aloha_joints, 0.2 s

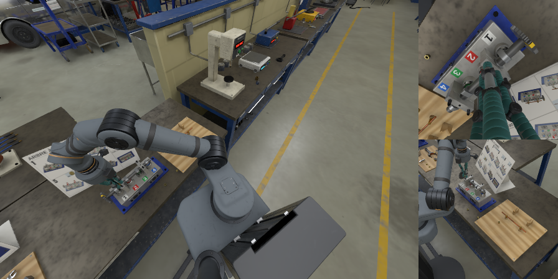R joints 4 -67 50 73 -18 67 -152, 422 396 170, 0 0 -100, -28 96 0, 12. Torso joints 839. Base. Camera 2 131 852, 49 -30 -81, -52 -85 0
[0.074, -1.176, 0.877, 1.268, -0.317, 1.173, -2.651, 0.09, 0.839, 0.000, 0.000, 0.000]

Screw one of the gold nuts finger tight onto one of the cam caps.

[0.084, -1.186, 0.885, 1.278, -0.310, 1.152, -2.643, 0.00, 0.839, 0.000, 0.000, 0.000]
